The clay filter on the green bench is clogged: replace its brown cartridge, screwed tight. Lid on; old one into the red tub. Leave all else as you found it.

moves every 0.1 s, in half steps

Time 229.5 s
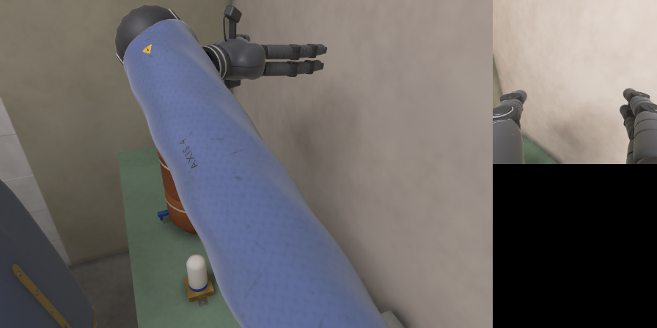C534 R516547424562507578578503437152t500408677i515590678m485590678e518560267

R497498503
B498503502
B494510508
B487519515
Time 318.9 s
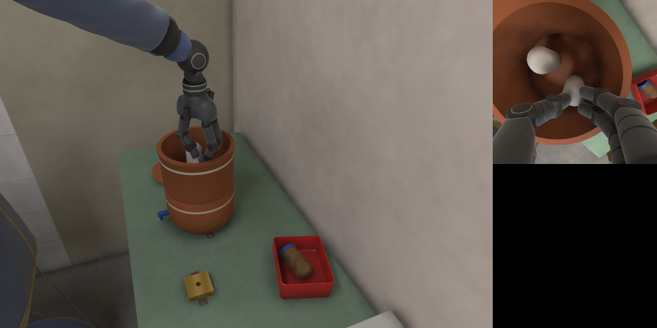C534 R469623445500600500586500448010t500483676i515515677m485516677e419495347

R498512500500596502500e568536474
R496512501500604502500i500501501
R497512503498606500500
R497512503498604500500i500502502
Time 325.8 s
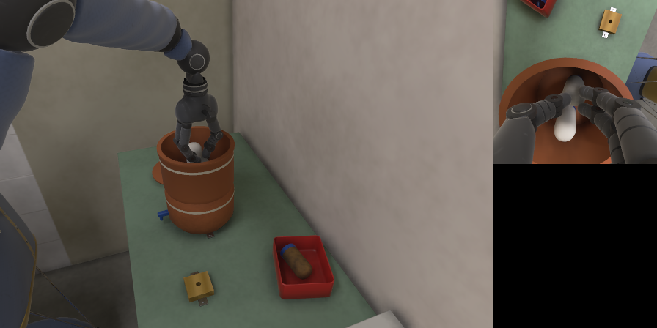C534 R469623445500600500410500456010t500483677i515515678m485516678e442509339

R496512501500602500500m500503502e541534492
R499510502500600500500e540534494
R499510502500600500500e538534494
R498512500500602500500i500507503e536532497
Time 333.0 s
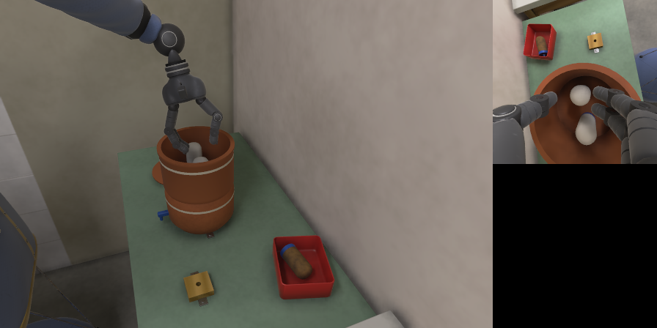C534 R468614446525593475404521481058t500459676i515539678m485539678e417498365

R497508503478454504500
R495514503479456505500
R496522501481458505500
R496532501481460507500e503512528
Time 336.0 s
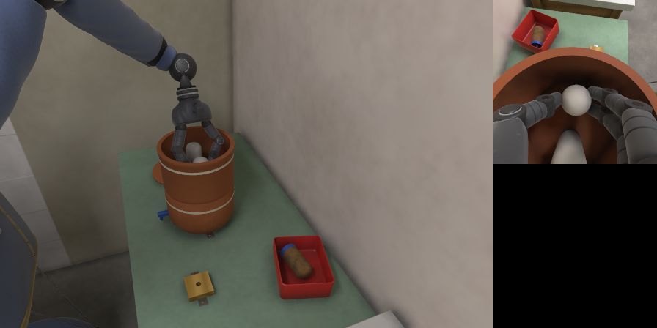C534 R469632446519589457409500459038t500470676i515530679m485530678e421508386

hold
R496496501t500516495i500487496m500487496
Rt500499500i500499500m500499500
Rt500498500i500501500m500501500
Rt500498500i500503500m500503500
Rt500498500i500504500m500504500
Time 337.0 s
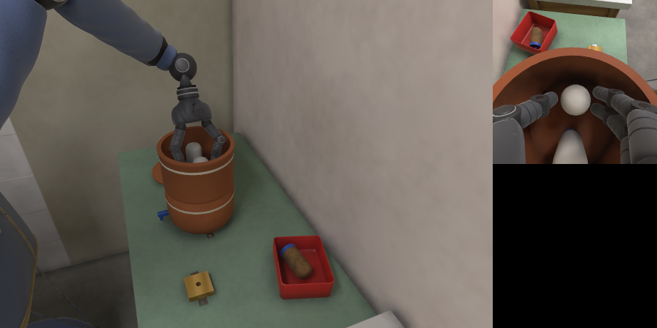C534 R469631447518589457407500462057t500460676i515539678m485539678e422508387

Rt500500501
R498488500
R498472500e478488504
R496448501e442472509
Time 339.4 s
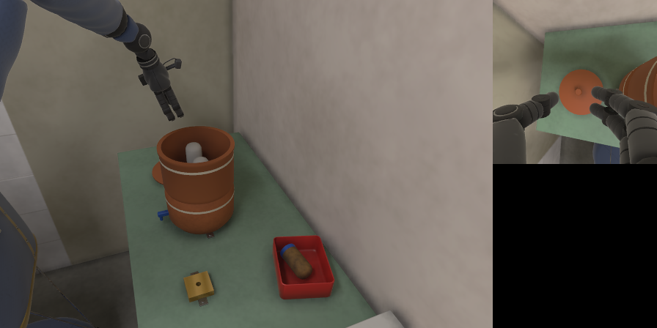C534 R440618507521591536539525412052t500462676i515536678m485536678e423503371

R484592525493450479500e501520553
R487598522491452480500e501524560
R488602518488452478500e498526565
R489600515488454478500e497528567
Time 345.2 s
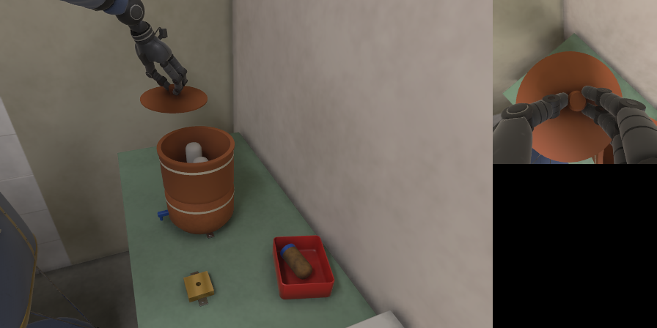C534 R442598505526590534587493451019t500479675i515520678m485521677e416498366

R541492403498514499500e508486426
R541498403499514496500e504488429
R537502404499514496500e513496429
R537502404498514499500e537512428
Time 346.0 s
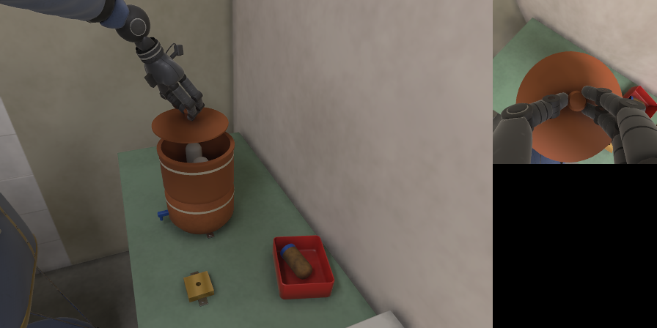C534 R461599462536589527575490434019t500479675i515520678m485521677e425498332

R516522457498508499500e543526473
R508528482e526516495
R498516499e511506503
Re505502503
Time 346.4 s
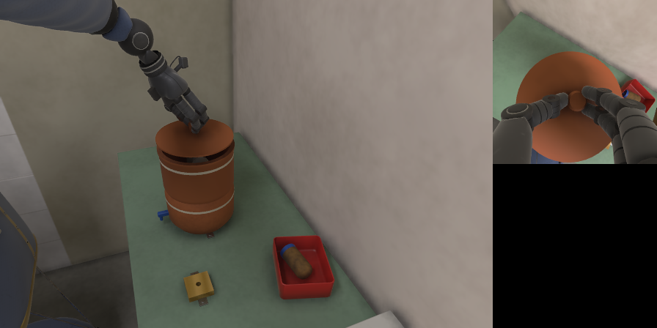C534 R463605456537590525572489432019t500479675i515520678m485521677e431502328

R496496501
hold
R498496500
hold
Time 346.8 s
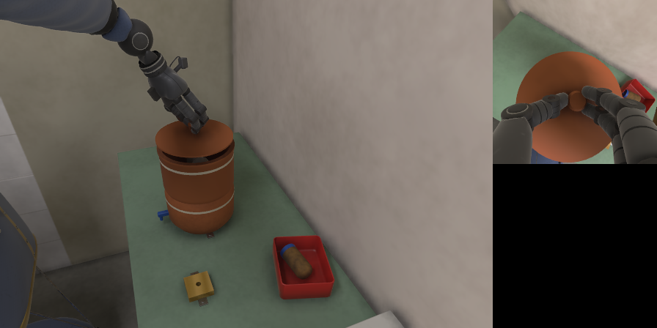C534 R463605455537590524572489432019t500479675i515520678m485521677e431502328

R497500503
R499510502500500498500
R499518502
R498518500
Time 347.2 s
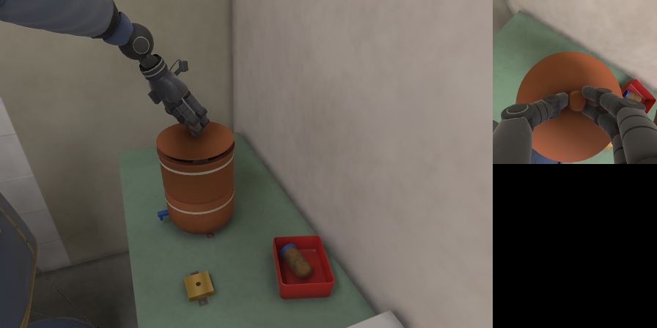C534 R464607456538589524572488432019t500479675i515520678m485521677e433502329

R496514501
R496514501
R496510501
hold
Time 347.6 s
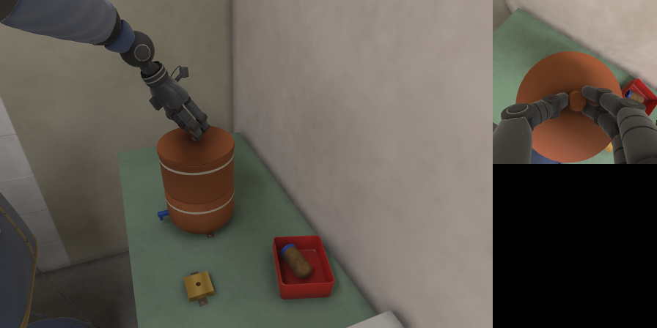C534 R464611456538589524572488432019t500479675i515520678m485521677e434503330

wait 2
R498498500
R499496502t500520492i500482493m500481493
Rt500507498i500494498m500493498
Rt500499500i500501500m500501500
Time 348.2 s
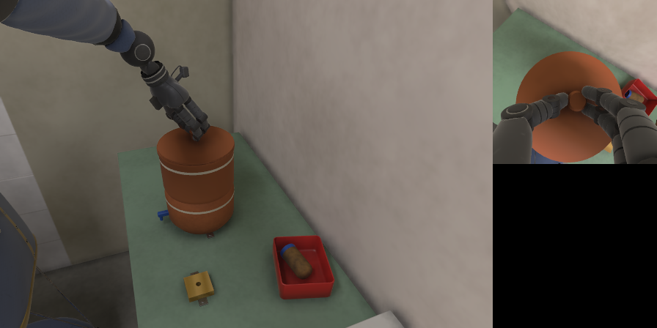C534 R464611456538589524572488432020t500479676i515521678m485522678e434503330

Rt500498500i500502500m500502500
Rt500497500i500503500m500503500
Rt500497500i500504500m500504500
Rt500489500i500512500m500510500
Rt500491501i500512500m500510500
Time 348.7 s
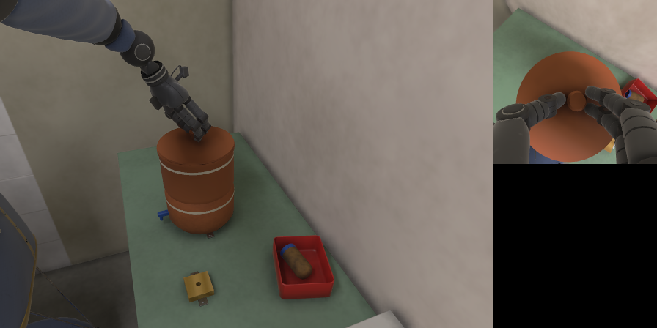C534 R464610456538589524572488432036t500471676i515529678m485529678e434503330

Ri500507500m500506500
hold
R496494501t500495500i500503500m500503500
R494482500e490494492
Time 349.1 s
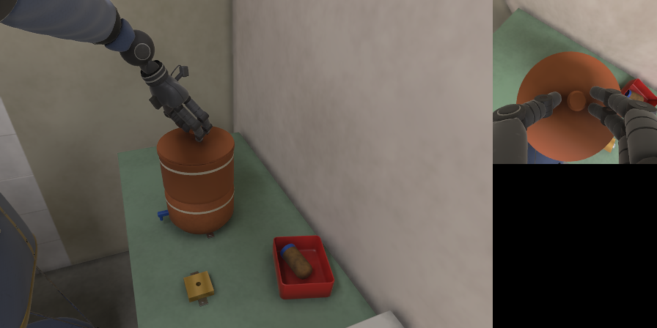C534 R464610456538589524572488432047t500465677i515535678m485535678e434503330

R491464496
R486438493i500501500
R481420490t500496500i500504500m500504500
R476410488t500493500i500507500m500507500
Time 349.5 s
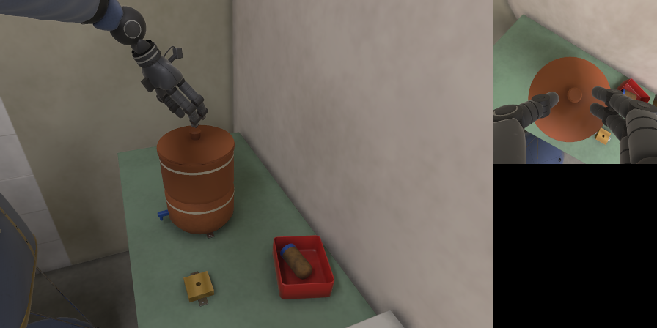C534 R461596454538589524572488432055t500461676i515538678m485538678e428500326

R469406485e482492471
R467408484e485494473
R473420484t500498500
R477438489
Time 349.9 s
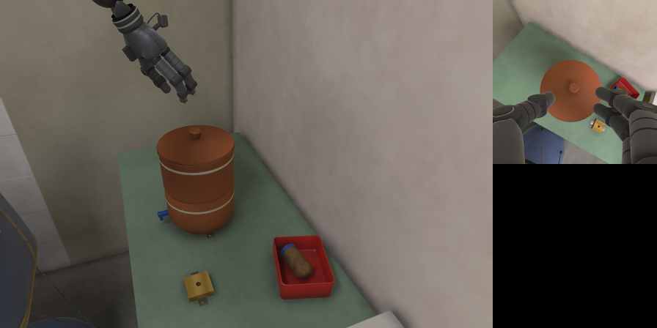C534 R455577450538589525572488432065t500456676i515543678m485543678e422497319

R482456494m500501500
R491480498
hold
R498498500
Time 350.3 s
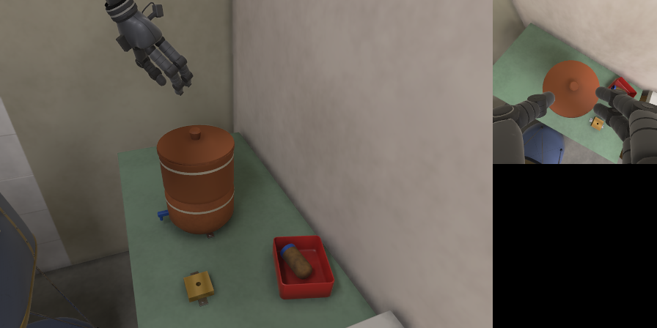C534 R453574449538589524572488432065t500455676i515543678m485543678e419496318

hold
hold
hold
hold
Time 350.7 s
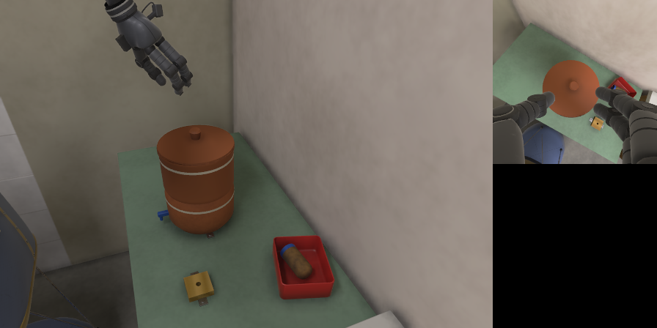C534 R453573449538589524572488432065t500455676i515543678m485543678e419495318

hold
hold
hold
hold
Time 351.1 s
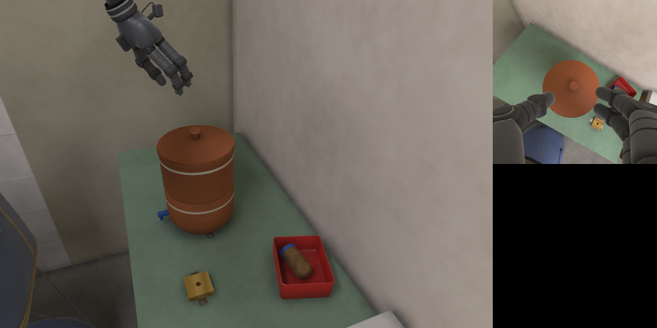C534 R453573449538589524572488432065t500455676i515543678m485543678e419495318

hold
hold
hold
hold
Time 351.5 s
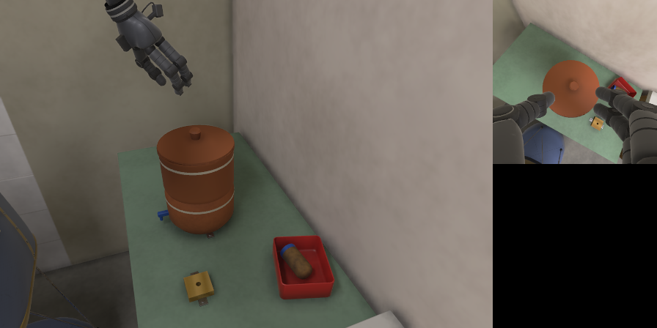C534 R453573449538589524572488432065t500455676i515543678m485543678e419495318

done
